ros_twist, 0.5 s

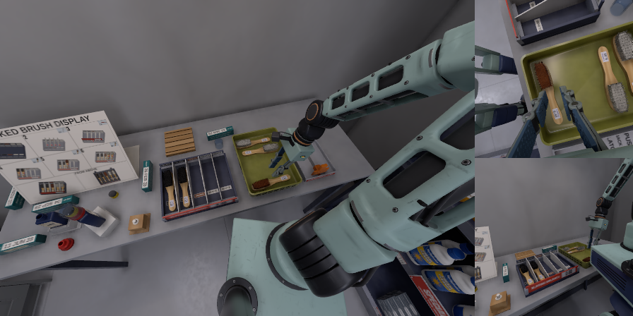R 325 30 101, -9 27 -96, 94 34 0, 28. Base. Camera -12 142 695, 53 6 -85, 11 -99 0

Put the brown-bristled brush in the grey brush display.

twist: {linear: {x: -0.013, y: -0.048, z: -0.071}, angular: {x: 0.02, y: 0.00, z: 0.18}}
gripper: {position: 0.028}
cmd_vel: {linear: {x: 0.000, y: 0.000}, angular: {z: 0.000}}
